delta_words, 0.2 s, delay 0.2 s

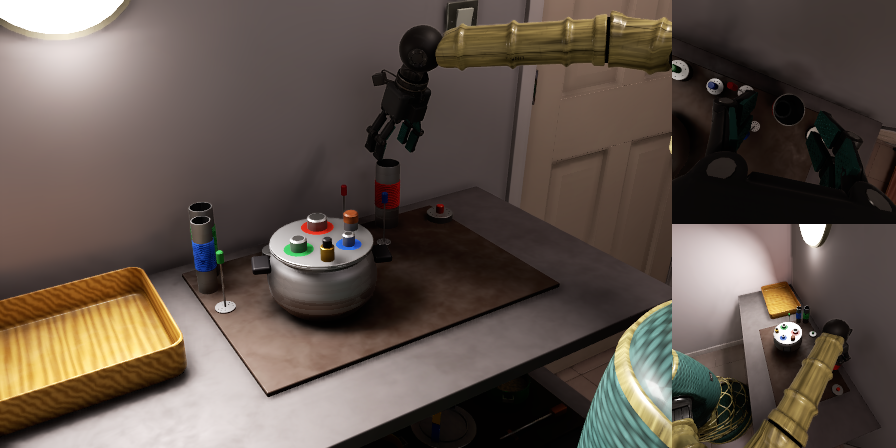R 109 494 1351, -21 93 29, 82 1 57, 75. Base. Camera 702, -1 45 89, 100 2 0

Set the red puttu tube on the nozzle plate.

R right 3 down 9 away 9 tipaway 0 B500500500
